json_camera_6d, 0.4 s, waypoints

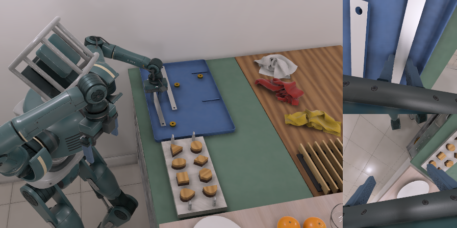R -199 89 1075, 0 73 68, 47 -60 65, 110. L -77 -68 1870, -1 74 67, -97 15 -17, 24. Base. Camera 1239, 0 -73 -68
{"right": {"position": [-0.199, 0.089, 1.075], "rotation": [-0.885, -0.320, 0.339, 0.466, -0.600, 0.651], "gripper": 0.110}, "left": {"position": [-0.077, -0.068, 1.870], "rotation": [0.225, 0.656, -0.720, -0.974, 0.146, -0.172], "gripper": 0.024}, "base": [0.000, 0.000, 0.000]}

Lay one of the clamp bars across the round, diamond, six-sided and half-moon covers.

{"right": {"position": [-0.199, 0.089, 1.075], "rotation": [-0.885, -0.320, 0.339, 0.466, -0.600, 0.650], "gripper": 0.110}, "left": {"position": [-0.060, -0.100, 1.810], "rotation": [0.225, 0.657, -0.720, -0.974, 0.146, -0.171], "gripper": 0.013}, "base": [0.000, 0.000, 0.000]}
